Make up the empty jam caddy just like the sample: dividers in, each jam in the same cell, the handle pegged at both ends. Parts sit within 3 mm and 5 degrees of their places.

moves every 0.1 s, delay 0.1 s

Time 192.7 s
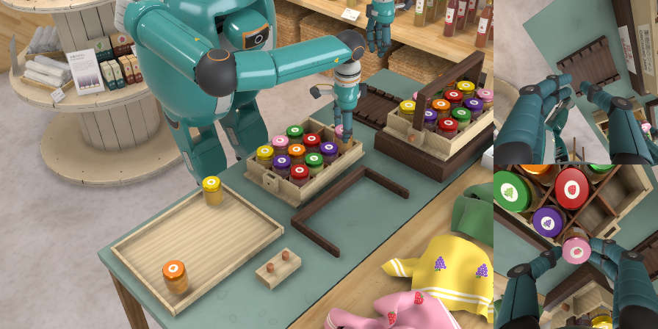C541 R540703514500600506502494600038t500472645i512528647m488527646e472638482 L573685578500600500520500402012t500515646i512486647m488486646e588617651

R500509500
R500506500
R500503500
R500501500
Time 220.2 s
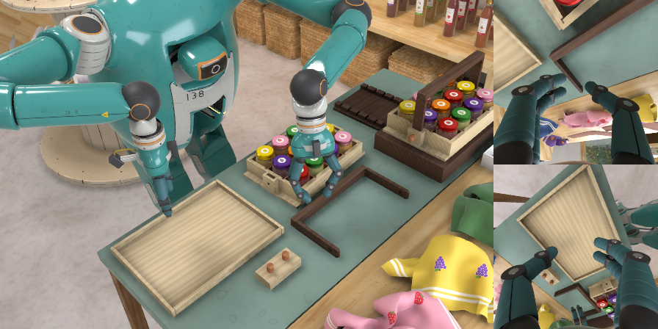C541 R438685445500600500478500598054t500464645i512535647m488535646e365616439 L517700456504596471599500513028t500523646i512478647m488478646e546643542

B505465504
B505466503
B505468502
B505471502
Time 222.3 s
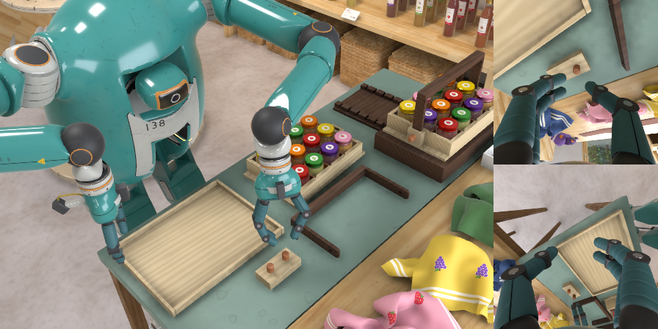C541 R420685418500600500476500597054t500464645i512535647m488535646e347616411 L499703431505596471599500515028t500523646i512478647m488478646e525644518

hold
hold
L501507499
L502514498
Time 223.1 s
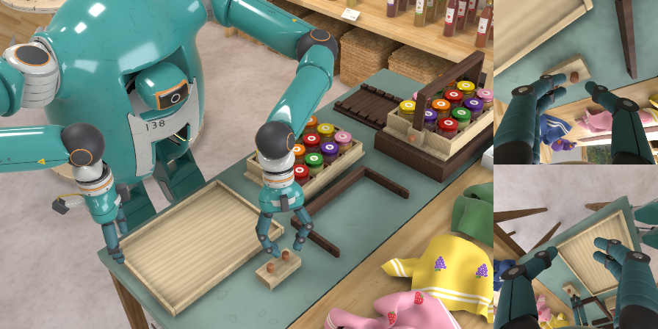C541 R420685418500600500476500597054t500464645i512535647m488535646e347616411 L500711430504596471599500516028t500523646i512478647m488478646e524649517

L500507500
hold
hold
hold
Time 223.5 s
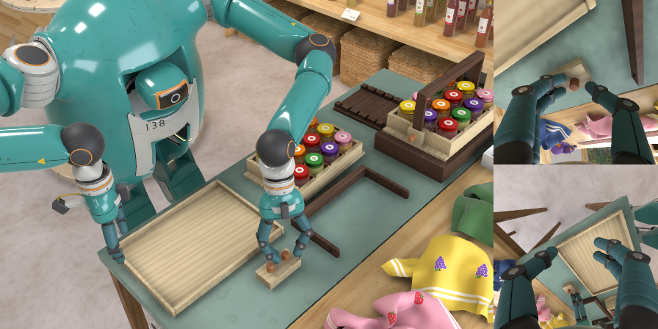C541 R420685418500600500476500597054t500464645i512535647m488535646e347616411 L500714430504596471599500516028t500523646i512478646m488478646e523651517

Rt500491500i500509500m500509500 Lt500494500i500505500m500505500
Rt500485500i500516500m500516500
Lt500494500
Lt500494500i500505500m500505500
Lt500494500i500505500m500505500
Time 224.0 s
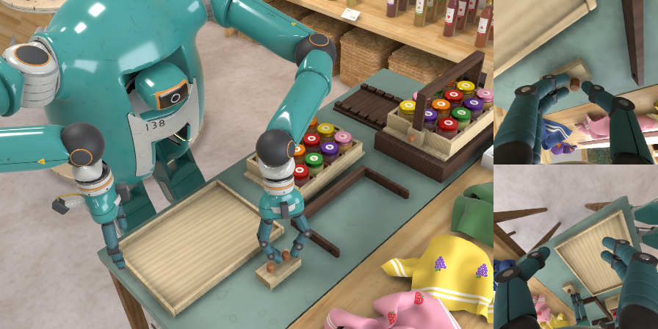C541 R420685418500600500476500597081t500451645i512549647m488548647e347616411 L500714430504596471599501516018t500517646i512482646m488483646e523651517

Ri500501500 Lt500494500i500505500
Lt500494500i500505500m500505500
Lt500494500i500499500m500505500
Lt500498499i500501500m500501500
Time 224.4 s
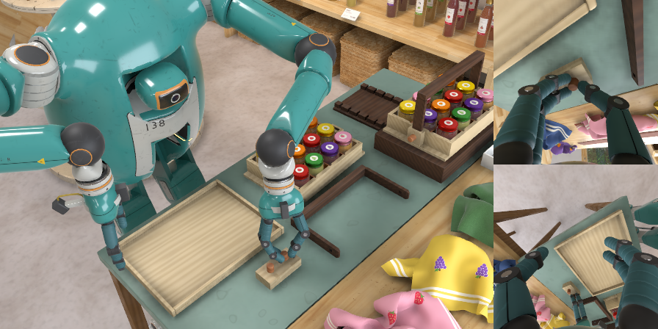C541 R420685418500600500476500597084t500449645i512550647m488550646e347616411 L500714430504596471599501516008t500511646i512485647m488487647e523651517

Lt500496498i500504499m500502499
Lt500494497i500507498m500504498
hold
R503500501500503500500 L500498500i500506498
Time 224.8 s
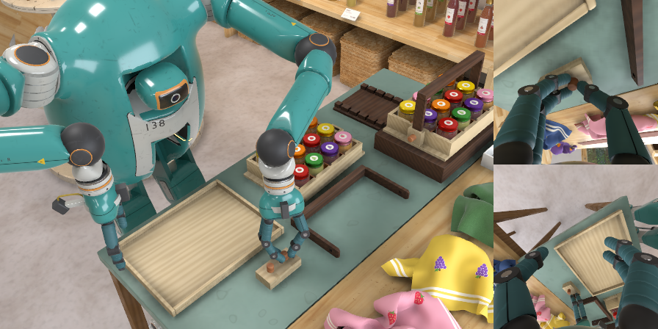C541 R420685418500600500476500597084t500449645i512550647m488550646e347616411 L500714430504596471599501516007t500510646i512485647m488488647e524651517

R507501502500507500500 L500491500t500495498
R513502504500513500500 L500485499t500496498i500504499
R519503506500520500500 L500482500m500503499
R524505507500526500500 L502480505500499502500
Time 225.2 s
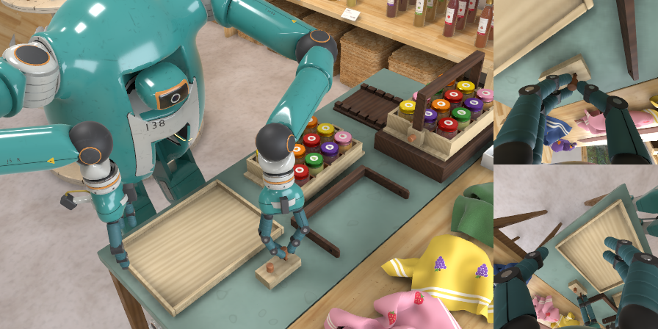C541 R424685420500600500491500600084t500449645i512550647m488550646e350617409 L500710430504596471599500516006t500510646i512486647m488488646e524649517

R528505508500529500500 L505475514501495505500
R530505509500531500500 L509472525502491509500
R530505510500531500500 L511469535503489513500
R529505510500531500500e531506494 L513469540503488515500
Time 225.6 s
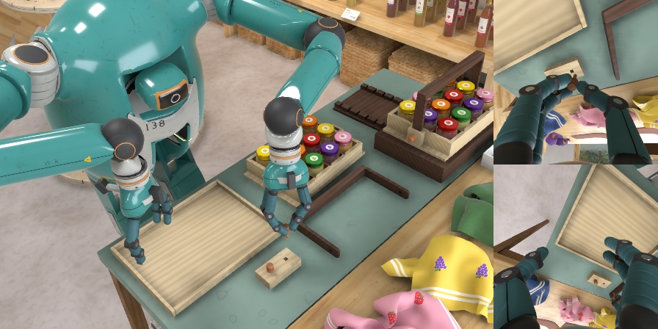C541 R436687423500600500534500594084t500449645i512550647m488550646e363622405 L502699438498596472596510526006t500510646i512486647m488488646e529645523

R529505509500532500500e532504496 L514470542503487516500t500495498m500504499
R530505509500532499500 L514475544504486516500t500494498
R530504509500531499500 L515480547504486516500i500505499
R529505509500531500500 L515487549504486517500i500505498
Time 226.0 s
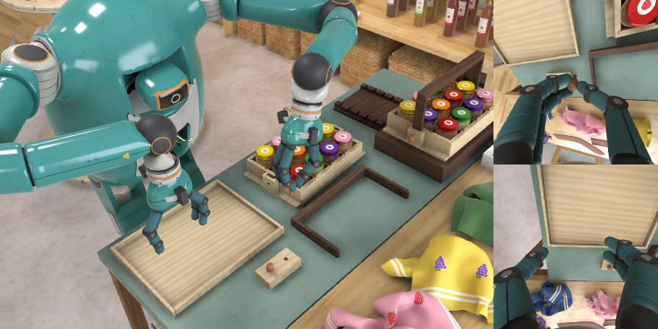C541 R449689428500600500573500568084t500449645i512550647m488550646e377625403 L508687457481595474585530544005t500509646i512486647m488488647e539642541

R529505509500532500500 L516494551504486517500t500495498m500504498
R530505509500532500500 L516499551503486516500
R530505509500531499500 L516500551503487516500
R529505509500531499500e529503506 L515500551504487516500
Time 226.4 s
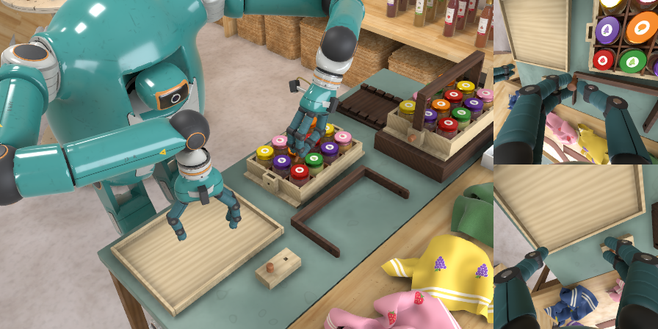C541 R462692432499600500596501527084t500449645i512550647m488550646e391628405 L514684479464589471564546562005t500509646i512486647m488489646e543642567

R529505509500532499500e529502508 L515500551504487516500
R529504509500532500500e529504509 L516501551503487516500
R529505509500531500500e529505510 L516501551503487515500t500496498m500502499
R529506509500531499500e528505510 L514501547503488514500i500504499
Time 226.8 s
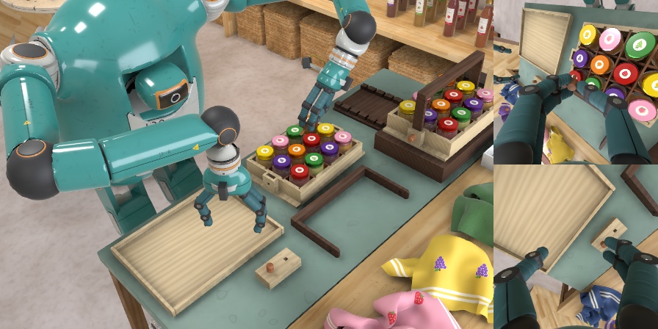C541 R475694436499600500598501480084t500449645i512550647m488550646e404630408 L520684502450580466538555574005t500509646i512486647m488489646e539637593

R530504509500531499500 L512500541503489513500
R527504508500529499500 L510501532502492510500
R524504507500526499500 L508500523501494507500
R520504505500521499500 L504500514501497504500
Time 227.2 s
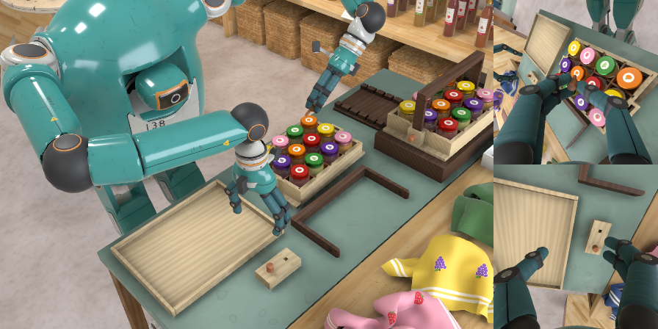C541 R487696440500600500580500439084t500449645i512550647m488550646e416632413 L525684518443572460517558580005t500509645i512486647m488489646e532627609

R514502504500515500500 L501500505501499502500
R508501502500509500500
hold
hold
